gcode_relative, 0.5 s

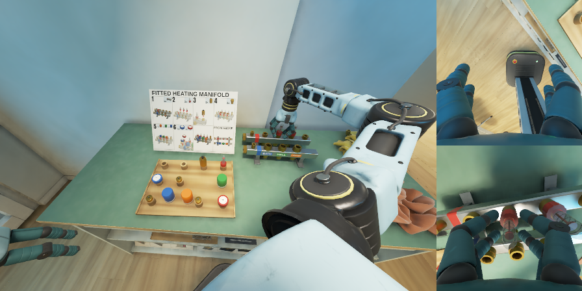R 331 -642 106, -1 0 -100, -83 -56 1, 29, tips 18 -22 131, 19 23 131, -19 23 131, -19 -22 131. L 368 183 208, 0 0 -100, 0 -100 0, 112, tips 19 66 131, 19 -66 131, -19 -66 131, -19 66 131. Base. Head -41 44. Camera 114 -56 550, 54 -48 -69, -66 -75 0

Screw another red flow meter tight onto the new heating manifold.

T1 G91 G1 X-1.7 Y2.7 Z-0.1 A0.0 B0.0 C0.0 S25.6
T1 M100 (thumb) 0.0 -4.0 0.0
T1 M100 (index) 0.0 3.0 0.4
T1 M100 (middle) 0.0 -4.4 0.3
T1 M100 (ring) 0.0 4.5 0.3
